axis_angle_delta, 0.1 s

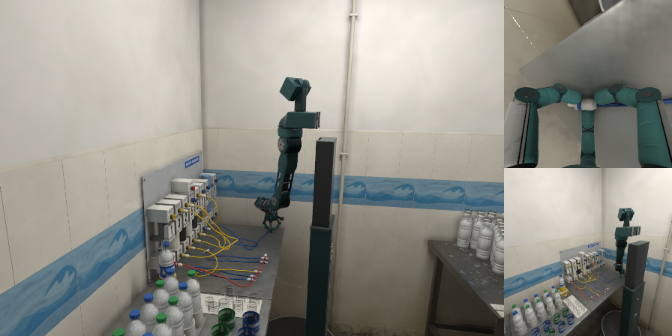R 243 -313 1, -3 -17 -98, 76 63 -14, 22, tips 0 -19 136, 16 9 136, -17 10 136. Base. Camera -249 1674 849, 30 -93 -20, -95 -31 1

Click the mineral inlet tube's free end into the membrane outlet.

position: 0.0 -0.1 -0.1; rotation: -0.97 0.09 0.25 0.1; gripper: 1.6; thumb: 0.0 0.1 0.0; index: -0.4 -0.2 0.0; middle: 0.2 -0.1 0.1
base: 0.0 0.0 0.0
